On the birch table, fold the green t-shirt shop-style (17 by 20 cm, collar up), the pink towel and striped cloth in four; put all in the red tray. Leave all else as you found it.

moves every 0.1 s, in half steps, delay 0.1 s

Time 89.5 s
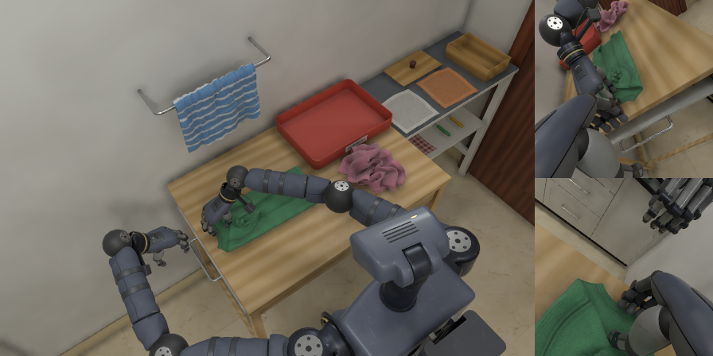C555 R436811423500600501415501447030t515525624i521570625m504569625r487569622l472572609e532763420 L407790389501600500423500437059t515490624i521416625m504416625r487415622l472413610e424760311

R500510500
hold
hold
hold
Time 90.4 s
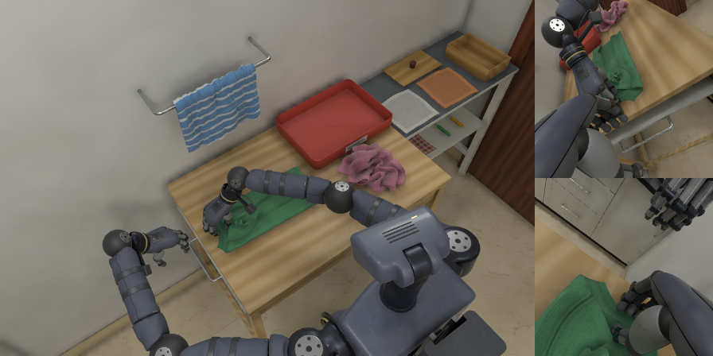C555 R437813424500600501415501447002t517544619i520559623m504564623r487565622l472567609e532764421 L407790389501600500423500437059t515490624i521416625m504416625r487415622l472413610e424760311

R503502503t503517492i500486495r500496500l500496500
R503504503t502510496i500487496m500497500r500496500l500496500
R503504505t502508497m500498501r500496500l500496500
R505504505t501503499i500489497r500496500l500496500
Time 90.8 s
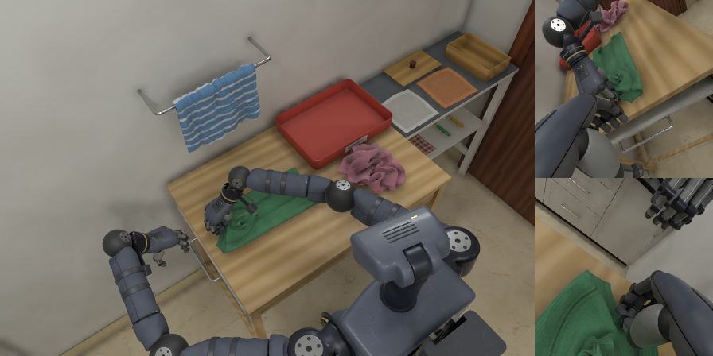C555 R437812424500600500415500447000t516551617i521559624m504556622r487560622l472562609e533764422 L407790389501600500423500437059t515490624i521416625m504416625r487415622l472413610e424760311

R507504506t500499501i500493498m500500501r500496500l501496500
Rt500497502i500495499m500500501
R505504503t500497502i499495499r500498500l500498500
R505504503t501499502
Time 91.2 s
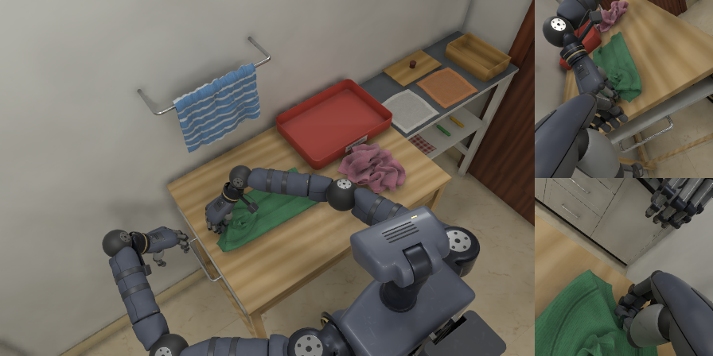C555 R438812424500600500415500447000t515550618i521557624m504556623r487556622l473558609e534764423 L407790389500600500423500437059t515490624i521416625m504416625r487415622l472413610e424760311

Rt501503500i499492498m500499500r500498500l500499500
R505506505t502509496i499489496m500496499l500499500
R505506505t503513494i499486495m500495499l500498500
R505506505t504516491i499484493m500494497r501498500
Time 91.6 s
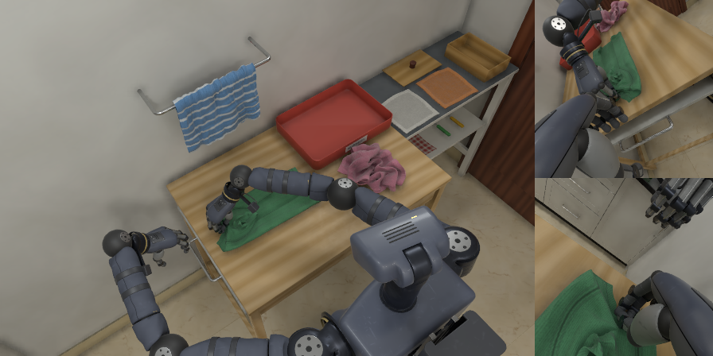C555 R439812425500600500415500447000t515551618i521556625m504554623r487554622l472556609e535764424 L407790389500600500423500437059t515490624i521416625m504416625r487415622l472413610e424760311

R505506505t505520489i499481492m501494497
R507506506t505523485i499479490m501492496r500498500l500498500e504496507
Rt506523485i500478490
Rt501490506i502497500m500499502r500494500l501495500
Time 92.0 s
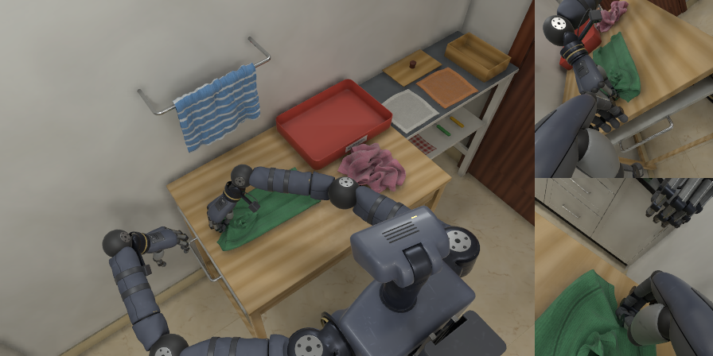C555 R440812426500600501415500447000t515553618i521556625m504554623r487552622l472554609e535763425 L407790389500600500423500437059t515490624i521416625m504416625r487415622l472413610e424760311

R502506501i500497500l501495500
Rt500492506i500496501m500498502
Rt500496503i500495500m500496500
Rt500498502i500493499m500495500
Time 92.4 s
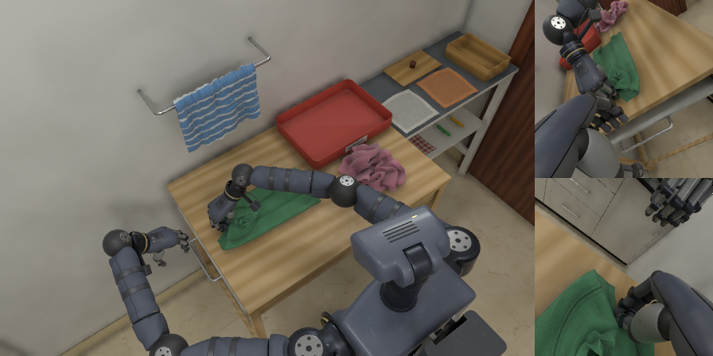C555 R440812426500600500415500447000t514548623i521555626m504553626r488547622l473549609e536763425 L407790389500600500423500437059t515490624i521416625m504416625r487415622l472413610e424760311

Rt501501500i500492498m500498499
Rt503516492i498485494m501494496
Rt505531482i497477489m501489494
Rt507538475i497472485m501487492
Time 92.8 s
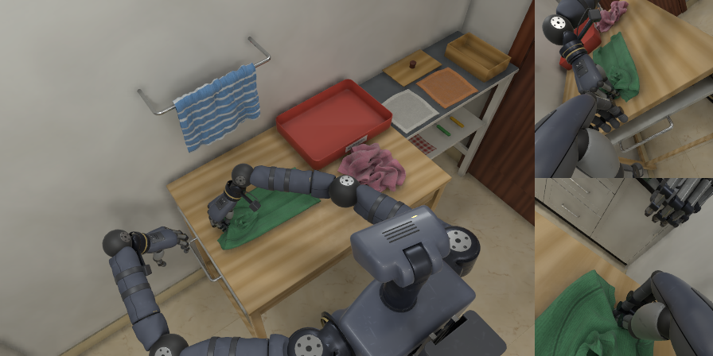C555 R440812426500600500415500447000t514549623i521554627m504551626r488547622l473549609e536763425 L407790389500600500423500437059t515490624i521416625m504416625r487415622l472413610e424760311

Rt507536477i497472486
hold
Ri497474487
hold
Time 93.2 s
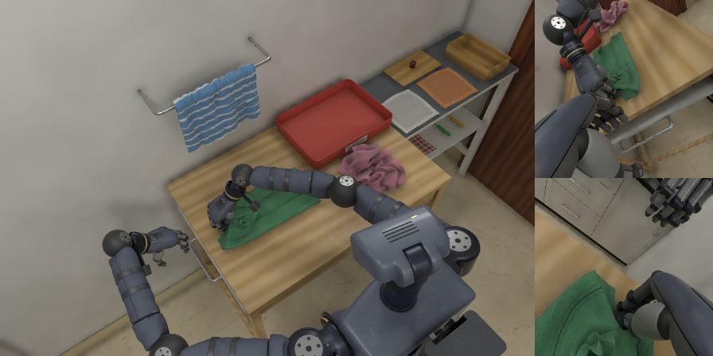C555 R440812426500600500415500447000t514552622i522552626m505551625r488547622l473549609e536763425 L407790389500600500423500437059t515490624i521416625m504416625r487415622l472413610e424760311

R502506501
R502502501
R503496503498498499500
R503490503
R504482501499500502500
R502476499
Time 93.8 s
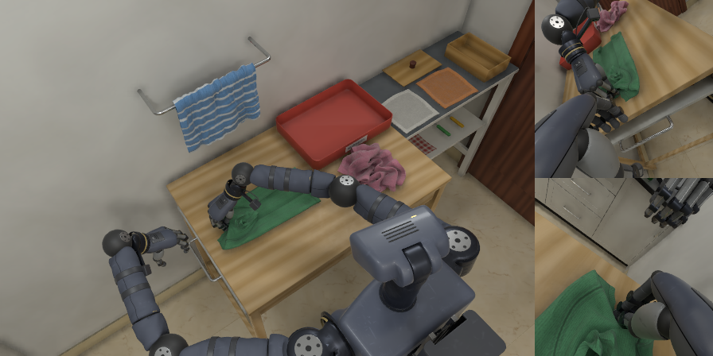C555 R440810426500600500416499446000t514552622i522552626m505551625r488547622l473549609e536763426 L407790389501600500423500437059t515490624i521416625m504416625r487415622l472413610e424760311

R504476501499500502500
R502478501498500501500t507534477
R502478501
R502480501499500502500
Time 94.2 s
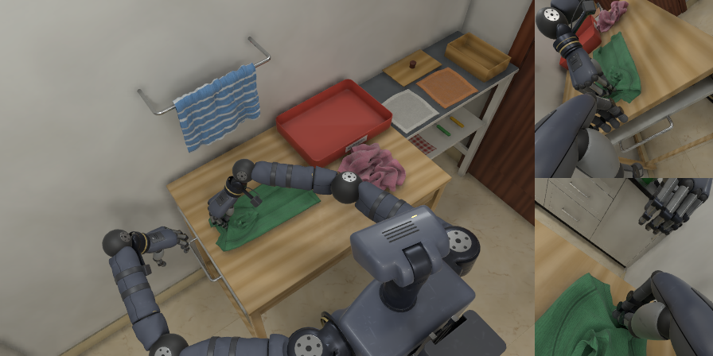C555 R441805426499600499415498447000t514552622i522552626m505551625r488547622l473549609e537761428 L407790389501600500423500437059t515490624i521416625m504416625r487415622l472413610e424760311

R502484501499500502500
R502488501
R501494502498500501500
Rt502508496i498489496m499495498r500504500l500504500
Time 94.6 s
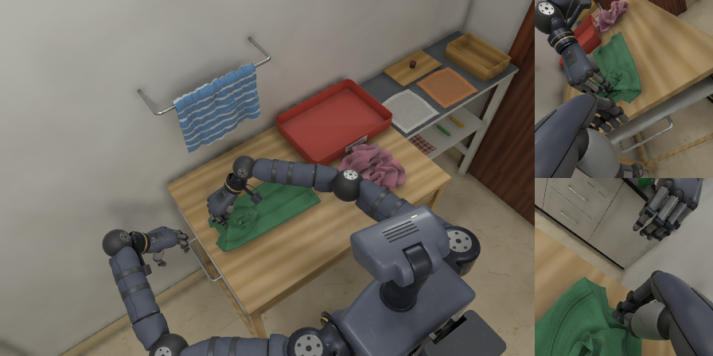C555 R441802426497600498416497447000t514552622i522552626m505551625r488547622l473549609e538760429 L407790389501600500423500437059t515490624i521416625m504416625r487415622l472413610e424760311

R502500501500500500500t501504497i499492497m499496499
Rt501499498i500494498m499498499
Rt500497499i500495499m499499500
R500500500i500497499m499500500
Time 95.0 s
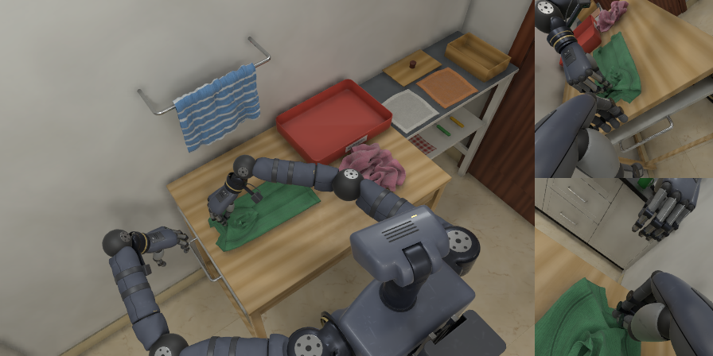C555 R441802426497600498416497447000t514548622i523553626m504550625r488550622l473553609e538760429 L407790389501600500423500437059t515490624i521416625m504416625r487415622l472413610e424760311

Rt500498500m499501500
Rt500496500i500501500m499503500r500502500l500502500
R501500498502500499500t500493501i501506502m499505501r500504500l500504500
R499502498503500497500t500486501i501510501m499511501r500508500l500507500
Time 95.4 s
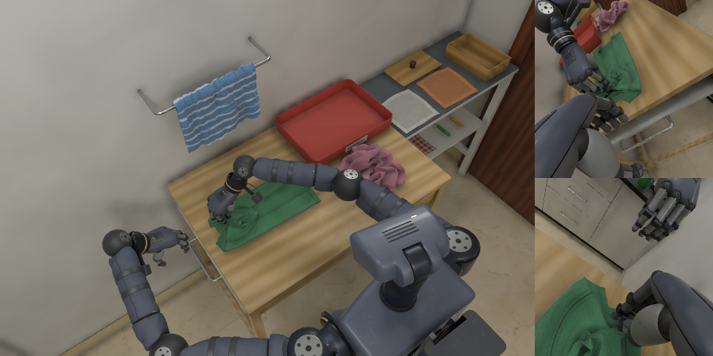C555 R441803426497600498416497447000t513544622i523550626m502551625r488552622l473554609e538760429 L407790389501600500423500437059t515490624i521416625m504416625r487415622l472413610e424760311

R499502498503500497500t500492501i501508501m500505500r500505500l500505500
R501502498503500497500t500490501i500509500m501510501r500505500l499509500
R501502498501500496500t501497501m500503500r500504500l500505500
R501502498501500496500t501493501i499513500m501507500r500508500l500508500
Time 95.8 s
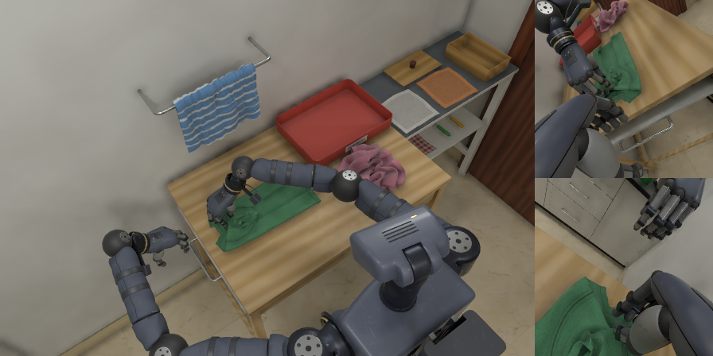C555 R441803426501600500415501447015t513531623i523560627m502562627r488559622l472564609e537759427 L407790389501600500423500437059t515490624i521416625m504416625r487415622l472413610e424760311

R501504498t501498500i499505499m501502499r500505500l500503500
R500504500502500499500t501495500i499506499m501506499r500507500l500506500
R500504500502500499500t501498501i499501499m501503500r500503500l500502500
R500504500t501496501i499504499m501504500r500505500l500505500
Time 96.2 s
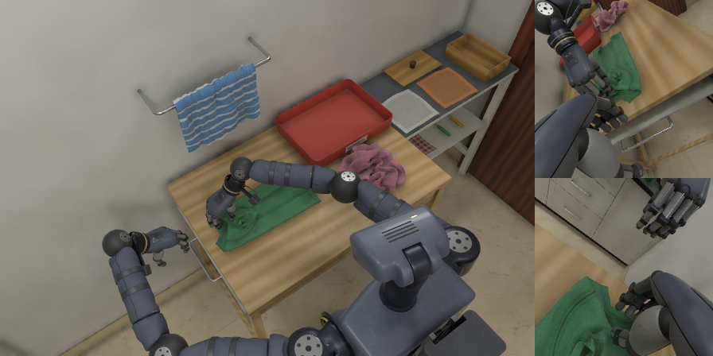C555 R441804426502600501415502447024t514527623i522567626m503566625r488566622l472569609e536759426 L407790389501600500423500437059t515490624i521416625m504416625r487415622l472413610e424760311

R501504498501500498500t501496501i499503500m501504500r500504500l500504500
R501506498501500498500t500496500i500504500r500504500l500504500
R501506498502500499500t500497500m500503500r500503500l500503500
R500508500502500499500t500497500i500503500m500503500r500503500l500503500
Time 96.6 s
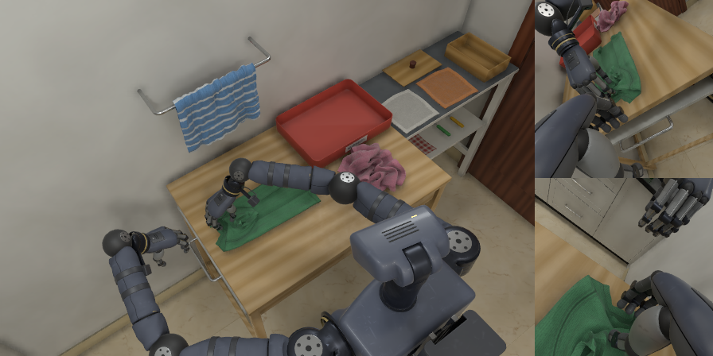C555 R441805425503600502416504447033t515523624i521571626m504571626r488571622l472573609e535759425 L407790389501600500423500437059t515490624i521416625m504416625r487415622l472413610e424760311

R500508500501500498500t500497500m500503500r500503500l500503500
R501510498i500502500
R501510498
R502510501
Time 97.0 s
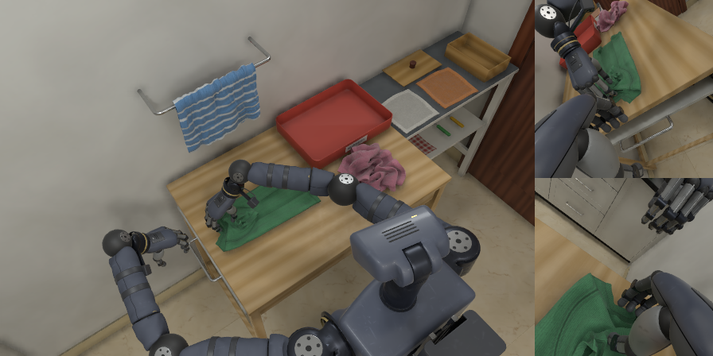C555 R441807425504600503416505447039t515520624i521573626m504574626r488574622l472576609e535760425 L407790389501600500423500437059t515490624i521416625m504416625r487415622l472413610e424760311

R502510501
R500510500
R500510500
R500512500
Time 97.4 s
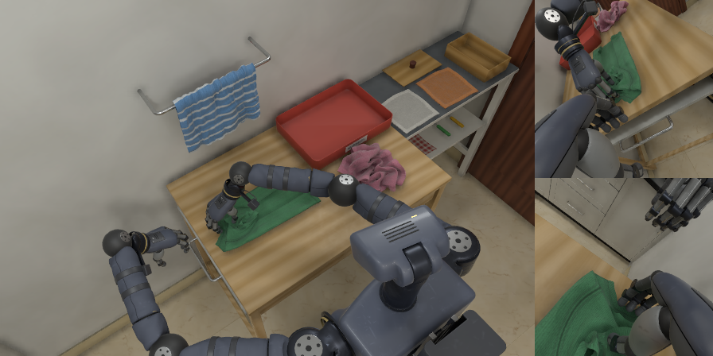C555 R441809425504600503416505447039t515520624i521574626m504574626r488574622l472576609e535762425 L407790389501600500423500437059t515490624i521416625m504416625r487415622l472413610e424760311

R500512500
R500512500
R500512500
R500510500
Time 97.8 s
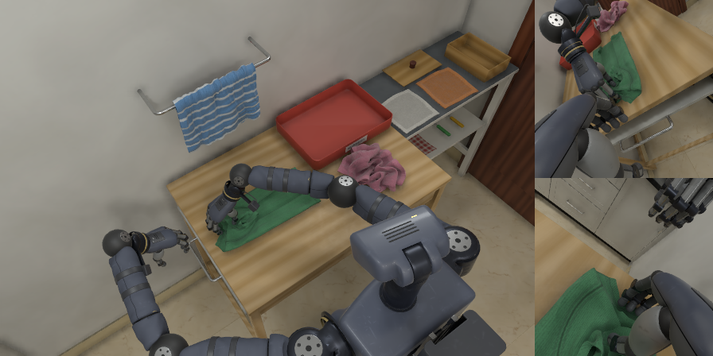C555 R441811425504600503416505447039t515519624i521574626m504574626r488574622l472576609e535763424 L407790389500600500423500437059t515490624i521416625m504416625r487415622l472413610e424760311

hold
hold
R502508501501500498500t501502500i500498500m500499500r500497500l500497500
R502508501503500497500t501509499i500495499m500497499r500493500l500493500
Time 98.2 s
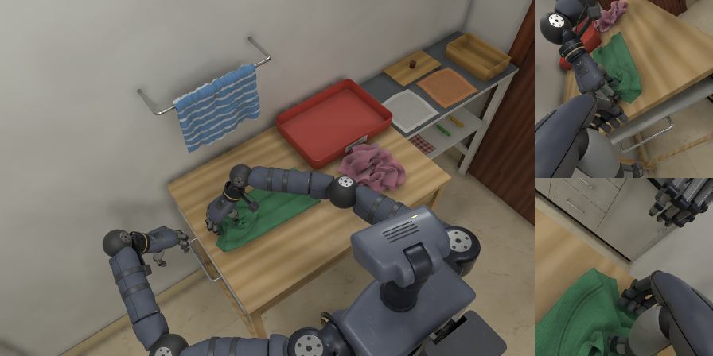C555 R441811425505600503416506447039t514519624i521573626m504574626r488574622l472576609e534762424 L407790389500600500423500437059t515490624i521416625m504416625r487415622l472413610e424760311

Rt502520496i500489498m500494499
R501508502501500498500t504532490i499483495m500491497
Rt505537485i499480494m500489497r500497499l500497500
Rt503525489m500491497r500496500l500496500
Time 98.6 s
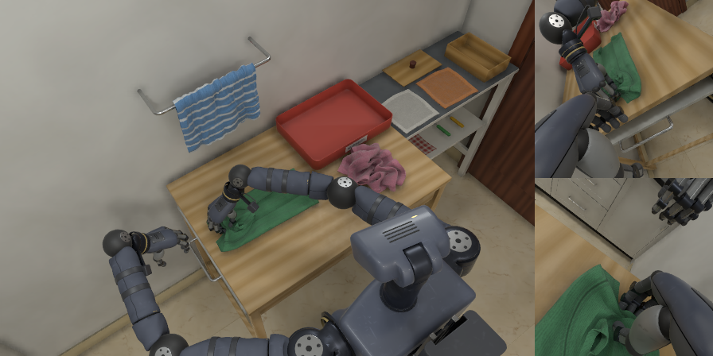C555 R441812425506600504416508447003t517544618i520560623m504565623r488567622l472569609e534762423 L407790389501600500423500437059t515490624i521416625m504416625r487415622l472413610e424760311

R502502501t501511496i500490498m500494500r500495500l500495500
R505502503t501507498i500491498m500497500r500495500l501495500
R505504503t500503500i500493499m500497501r500495500l501495500
R505504505t500501501r500495500l500495500
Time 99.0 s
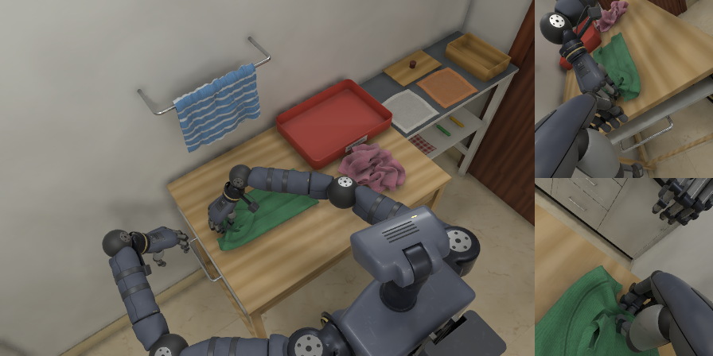C555 R442812425506600504416507447002t517544619i521560624m504562624r488561622l473563609e535762424 L407790389501600500423500437059t515490624i521416625m504416625r487415622l472413610e424760311

R505506505t499498501i500495499m500498500
R505506505t500500501i500495499m500498500r500497500l500497500e507498506
R505506505i500495499e507498506
Rt500505499i500493498m500497499e506500508
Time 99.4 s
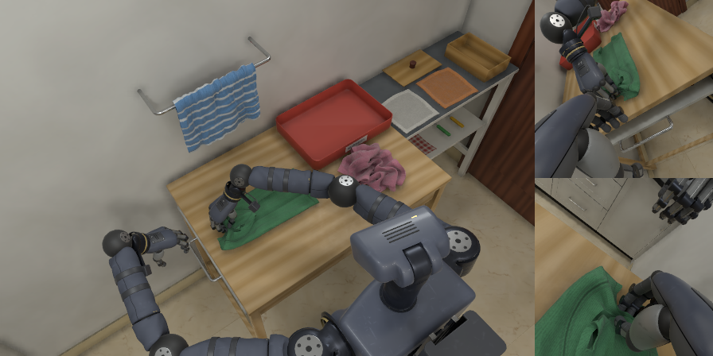C555 R442812426506600504416507447002t517543621i521559625m504561625r488558622l472559609e535762425 L407790389501600500423500437059t515490624i521416625m504416625r487415622l472413610e424760311

R503506503500500500500t501515494i499487496m500494498r500498500l500499500
Rt502521490i499483494m500492497l500499500
R503506503498500501500t503526485i499480491m501490496r500498499
Rt504528484i499478491m501490496r500498499l500498500
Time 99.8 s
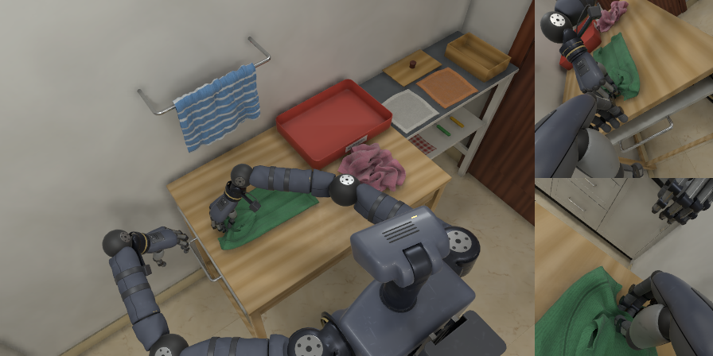C555 R442812426505600503416506447000t517544621i522559625m504559624r487556622l472558609e536762426 L407790389501600500423500437059t515490624i521416625m504416625r487415622l472413610e424760311

Rt504530482i498477489m501489495r500498500l500498500
R501506502499500502500i496477490r500498500l500498500
Rt503530481i495476489m500488495r500497500l500498500
R501506502498500501500
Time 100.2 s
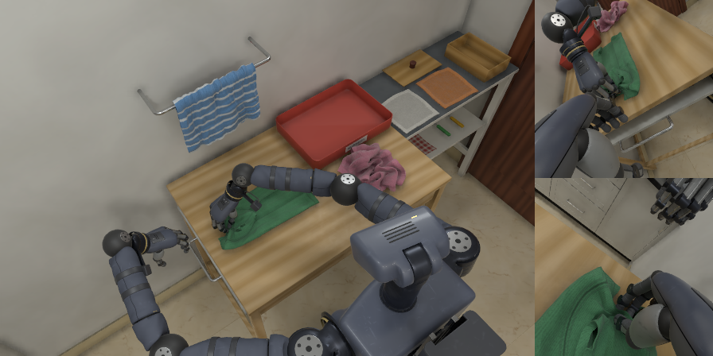C555 R442812426503600503416504447000t518545621i525559625m504559625r487554622l472556609e537763427 L407790389500600500423500437059t515490624i521416625m504416625r487415622l472413610e424760311

Rt503531481m500487495
Ri495475489l500499500
Rr500498500
Rm501488494l500499500
Rt504532480i496474488m501488494l500499500
hold
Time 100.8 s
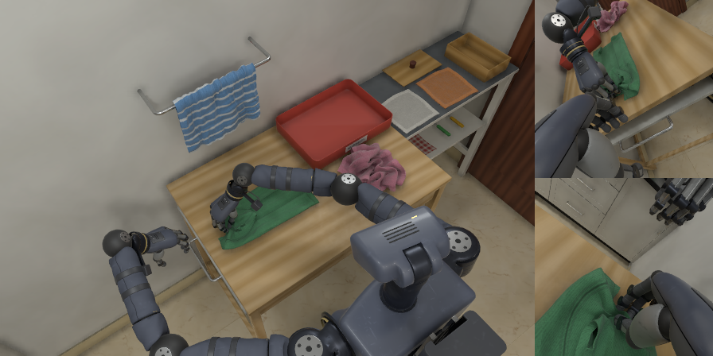C555 R442812426503600502416503446000t517545621i522559626m503557625r487552622l472553609e537763427 L407790389500600500423500437059t515490624i521416625m504416625r487415622l472413610e424760311

Rt504533480
Rm501488494l501499500
R501506502r500499500
R501504502i497473488m501487494
R501498502r500498500l500499500
R501494502i497473487
R501488502499500502500t505534479i498472487l500499500
R502482501499500504500m502488494
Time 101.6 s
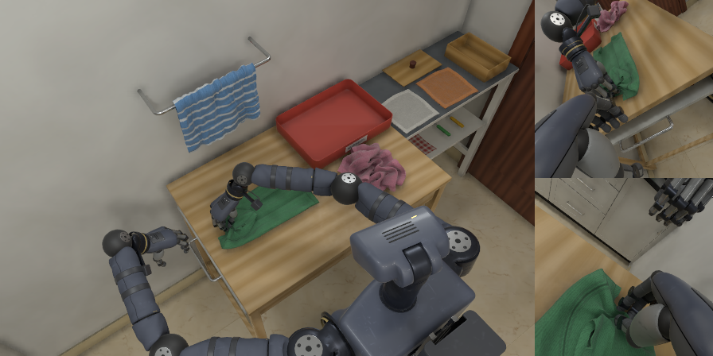C555 R443810426503600502416503446000t517545621i522558627m503555625r487550622l473552609e538762428 L407790389501600500423500437059t515490624i521416625m504416625r487415622l472413610e424760311

R504478501r500499499
R504474501497500503500m502488494l500499500
R504474501497500503500
R505474503497500503500t504534479r500499500
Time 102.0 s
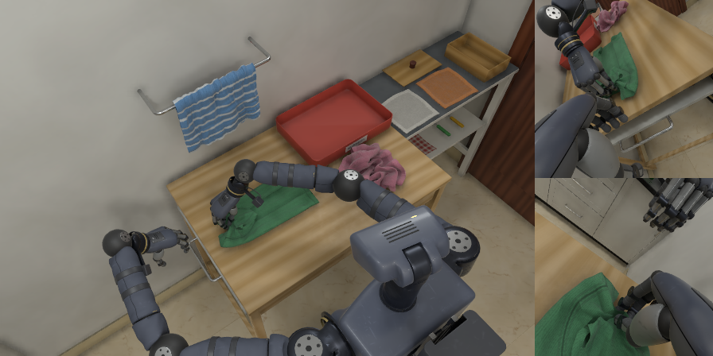C555 R443805426500600500416500446000t517545622i522558627m504555625r487549621l473551609e540761430 L407790389501600500423500437059t515490624i521416625m504416625r487415622l472413610e424760311

R507474504497500505500e514490516
R507476504496500507500e518486519
R509480504497498505500e514486516
R509482504495498505500e513490514
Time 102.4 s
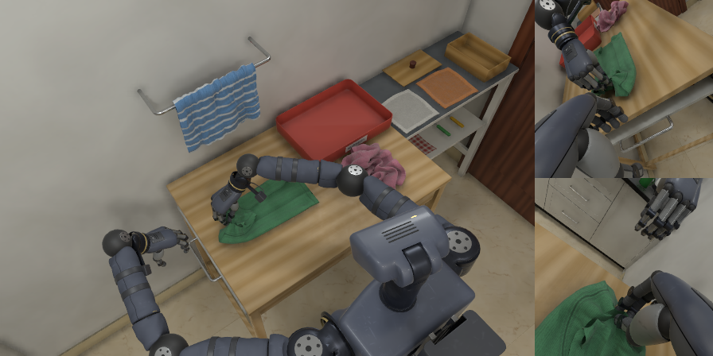C555 R444801427496600498416496446000t517546622i522559627m504555625r487549622l473551609e543758433 L407790389501600500423500437059t515490624i521416625m504416625r487415622l472413610e424760311

R507486504495498505500e515496512
R505486505e512492511
R506492502497498503500
R504494501
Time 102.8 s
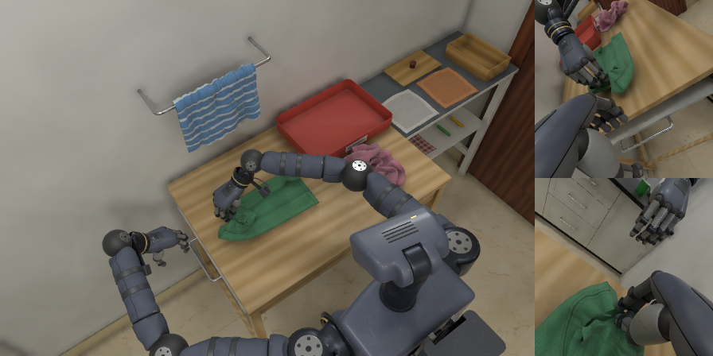C555 R446798428493600495417492445000t517546622i522559627m504555625r487549622l473551609e545757436 L407790389501600500423500437059t515490624i521416625m504416625r487415622l472413610e424760311

hold
hold
hold
hold
R502498501499500502500 L506500502503498497500l500501500
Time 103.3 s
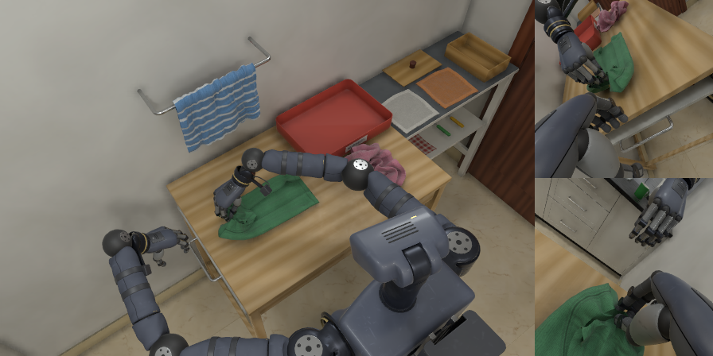C555 R446798428493600495417491445000t517546622i522559627m504555625r487549622l473551609e545757436 L407790389501600500423501436059t515490624i521416625m504416625r487415622l472413610e424760311

L510502503505496495500t500499500i500501500m500501500r500501500
R503498503497500503500 L514504504508494494500
R504498501497500505500 L515504506510494492500t500498500r500502500l500501500
R505496503497500505500 L517504507513492491500t500499500i500502500m500501500
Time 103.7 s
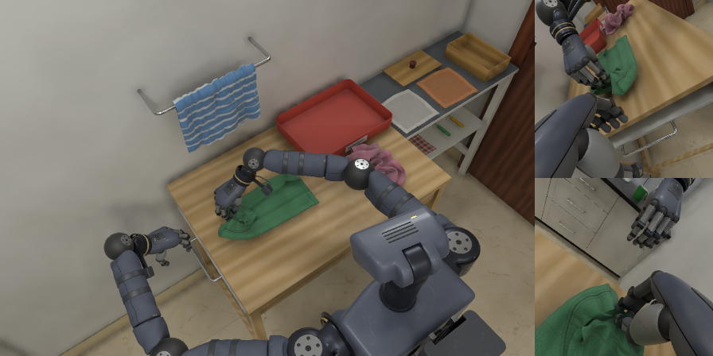C555 R446797428490599493417488445000t517546622i522559627m504555625r487549622l473551609e547758437 L409790390505600505425507434058t515489624i521416625m504417625r487416622l472414610e424762308

R505496503496500507500 L523506508513492489500i500501500r500502500l500502500
R505496503494500509500 L525506507516490488500t501494500i499504500m500502500
R506498502494500509500 L527506507517488484500t500497500m500503500r500502500l500502500
R507496504494500509500 L529508510519488482500t501490500i500505500
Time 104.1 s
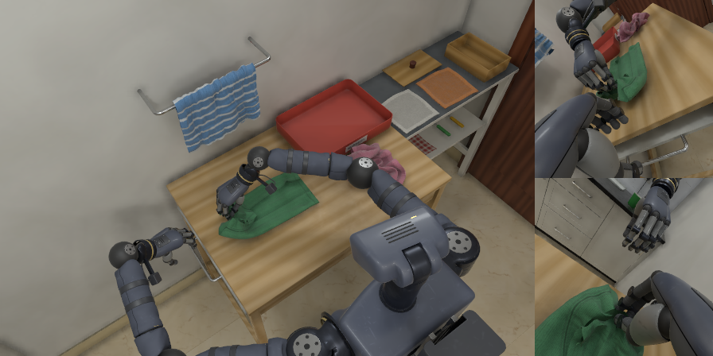C555 R447796429485598490418481446000t517546622i522559627m504555625r487549622l473551609e550761440 L415792392514598517432521430051t515485624i521420625m504418625r487418622l472416610e424765301

R507496504494500509500 L532510511521488483500t500499500i500502500m500503500r500503500l500502500
R509496506494500509500 L532510511521486485500t500494500i500503500
R509496504493500511500 L532510511519486484500t499502500i500501500m500503500r500503500l500502500
R507494504493500511500i497471486 L530510510519488482500
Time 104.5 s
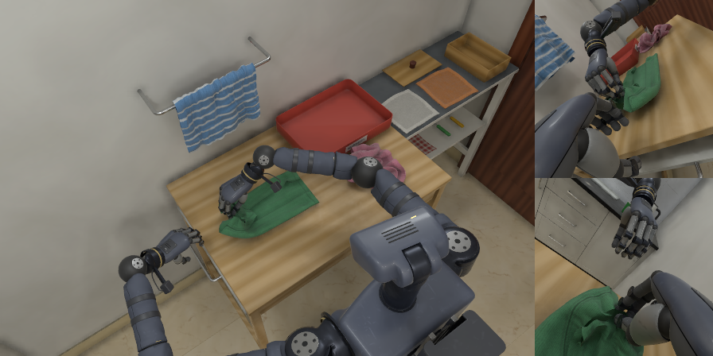C555 R448795430478596485420473447000t517546622i522559627m504555625r487549622l473551609e555764442 L422794395523592532442539428044t515481624i521423625m504421625r487421622l472419610e426769293

R507496504494500509500 L529510510519488484500t500501500m501500500r500502500l500502500
R505496503494500507500 L527508509516488486500t500501500i500501500m500501500
R505498503494500507500 L525508509516490488500i500500501l500502500e506498479
R503498503497500505500 L521506508513492489500t500495500i500503500m500502500e505496483
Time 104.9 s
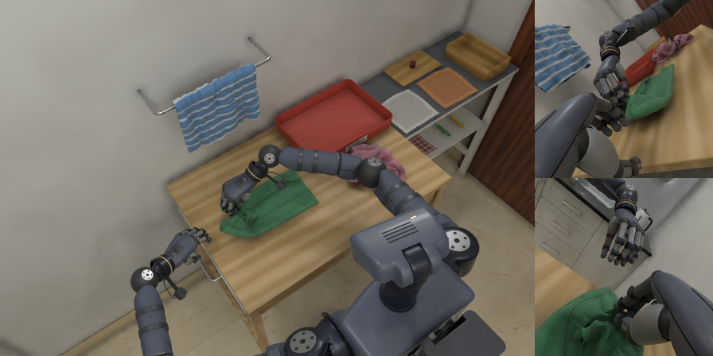C555 R449795430472594481421466449000t517546622i523559627m504555625r487549622l473551609e558767444 L428795398530583547454555430045t515483624i521423626m504423625r487423622l472421610e428770287

R504498501497500505500 L517504507510494492500t501500500i500501500m500501500r500501500e506504485
R504498501 L514506504508494492500t500494499i500504499m500502499
R504500501497500503500 L512504503508494494500t500501500i500499500m500501500
R502500501 Li500499500
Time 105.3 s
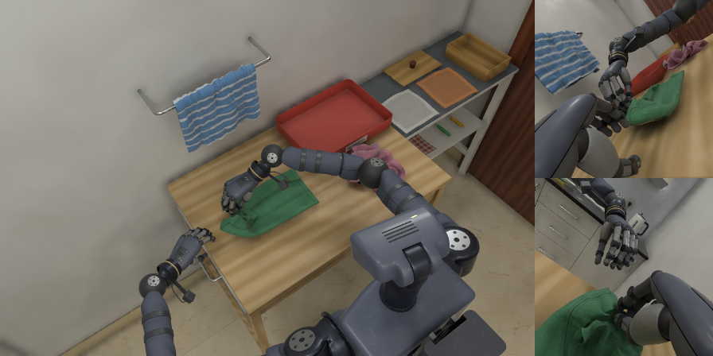C555 R450794430469593479422463449000t517546622i523559627m504555625r487549622l473551609e559768444 L431796399532579552460561432039t515479624i521426625m504425625r487424622l472421610e429771284

hold
hold
Rm501487493
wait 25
L501502502502502499500
L502502507505504497500
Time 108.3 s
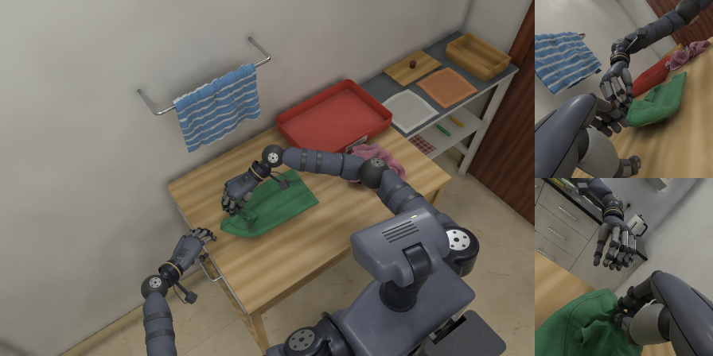C555 R450794430469593479422463449000t517546622i523559627m504555625r487549622l473551609e559768444 L431796399531579553460561432042t515481624i521424625m504425625r487424622l472421610e429771284

L503504511505504495500
L503502513505504495500i500501500r500501500l501501500
L504504516507506496500
L506504516509508496500t500499500e500530523
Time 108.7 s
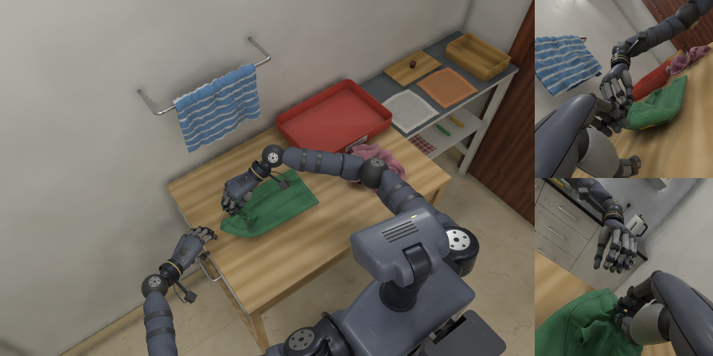C555 R450794430469593479422463449000t517546622i523559627m504555625r487549622l473551609e559768444 L432797401536576555460565436041t515481624i521425625m504425625r487424622l472422610e428774288

L509506521507508496500t500500501e502534525
L510506523507508496500t500499500l500501500e503534528
L514506524508508494500m500501500e504536530
L518506525508508494500i500501500r500501500e506540531
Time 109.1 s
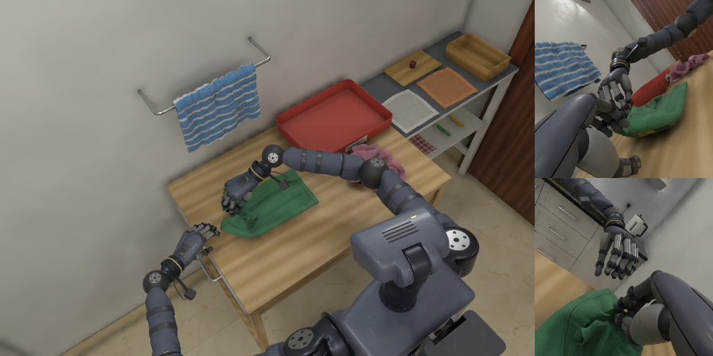C555 R450794430469593479422463449000t517546622i523559627m504555625r487549622l473551609e559768444 L434798406542571557459571442040t515481625i521425625m504425625r487425622l473423610e429782294

L520506526507506496500e508540531
L520504526505506495500e510538532
L521502524505506497500e511534530
L521502524505504497500e509532527
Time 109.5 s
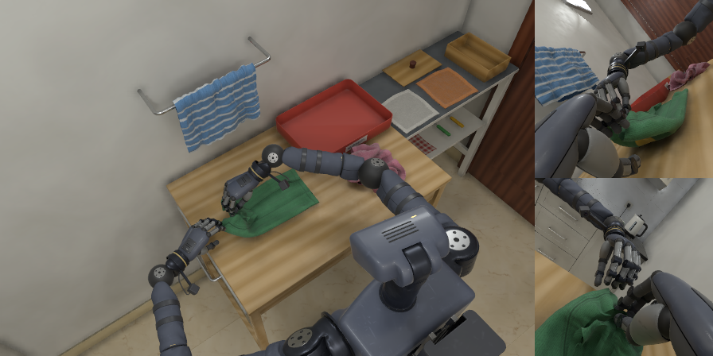C555 R450794430469593479422463449000t517546622i523559627m504555625r487549622l473551609e559768444 L439799411547566558459575448039t515480624i521426625m504426625r487425622l473423610e431790301

L517502521e507524520
L516502517502502499500t500499500l500501500e504514518
L515500514502504499500m500501500
L512500511
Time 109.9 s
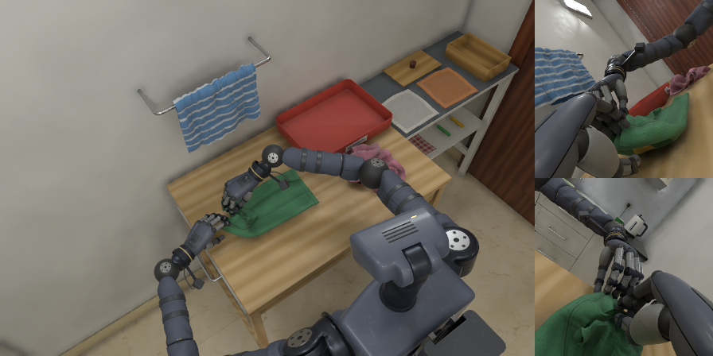C555 R450794430469593479422463449000t517546622i523559627m504555625r487549622l473551609e559769444 L443799416550564558459577451038t515480624i521426625m504426625r487425622l473424610e432793305

L507500506
hold
hold
hold
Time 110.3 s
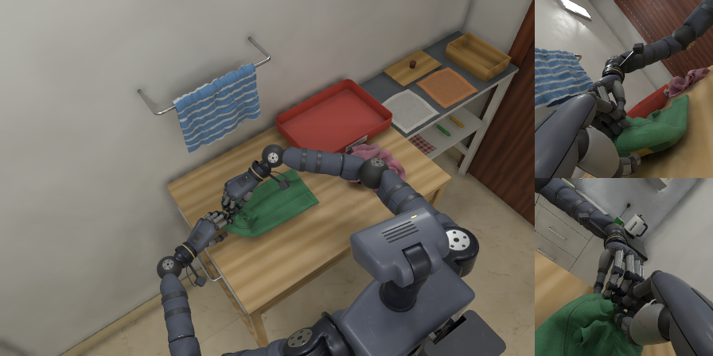C555 R450794430469593479422463449000t517546622i523559627m504555625r487549622l473551609e559769444 L444799416550564558459577451038t515479624i521426625m504427625r487425622l473424610e432794305

Lt500497500i500501500m500501500r500506500l500506500
Lt501486497i500507499m500504499
Lt500495500i500502500m500501500
Lt501486497i500508499m500505499r500503500l500503500
Lt499501500i500501500m500500501
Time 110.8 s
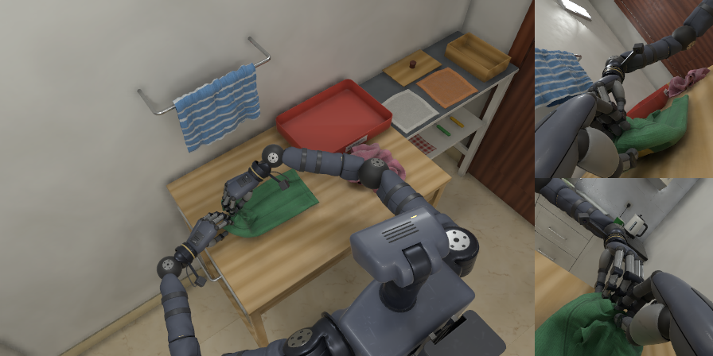C555 R450794430469593479422463449000t517546622i523559627m504555625r487549622l473551609e559769444 L444799416550564558459577451025t516470623i521431625m504429625r487432622l473430610e432794305

L500502500t501487496i500508498m500505499r500503500l500503500
Lt502476491i500514496m500508498r500503500l500503500e506510502
Lt503470487i499517495m500510497
Lt502481492m500507498r500503500l500503500
